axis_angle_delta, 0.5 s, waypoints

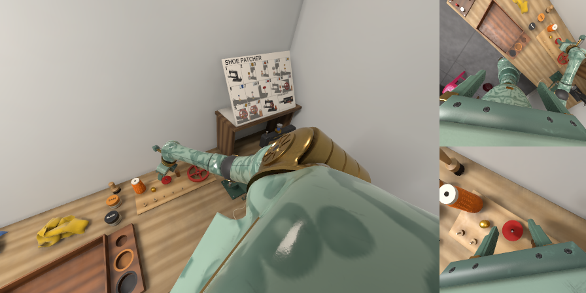R 581 -343 827, 42 11 -90, 21 -98 -3, 62. L 410 38 1367, 0 0 -100, 0 -100 0, 110. Base. Head -60 42. Camera 87 -73 1448, 37 -64 -67, -87 -50 0

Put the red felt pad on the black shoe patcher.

right position: -0.8 0.5 -3.8; rotation: -0.66 -0.17 0.73 0.7
left position: 0.0 0.0 0.0
base: 0.0 0.0 0.0
